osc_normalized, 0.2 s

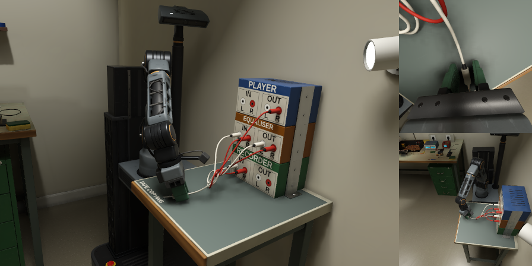R 452 -116 19, 19 29 -94, 85 -53 1, 30. Base. Camera 1087 -536 431, -77 57 -28, 58 81 6

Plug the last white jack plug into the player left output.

[0.000, 0.000, 0.000, 0.000, 0.000, 0.000, 1.00, 0.000, 0.000, 0.000]
